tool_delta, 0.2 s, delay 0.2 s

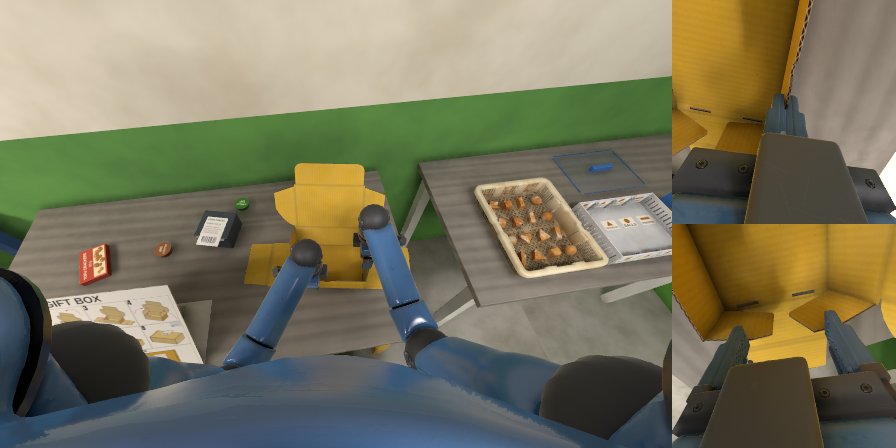R 97 790 385, 1 100 7, 1 -7 100, 84. L -71 817 298, 0 100 6, -2 6 -100, 2. Base. Camera 1668, 0 85 53, 100 0 0

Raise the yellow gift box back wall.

R502496522503500500491 L502494502494500499528
